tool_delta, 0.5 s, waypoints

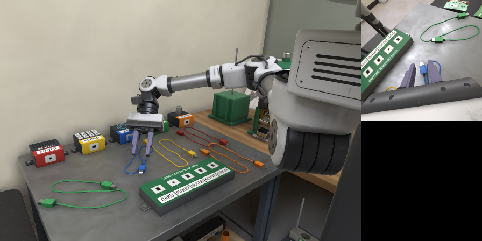R -109 372 690, -6 71 -70, -100 0 8, 32. Base. Camera 1286, 1 36 93, 100 -3 0

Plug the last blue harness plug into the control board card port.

R493493542501500499500 B500500500
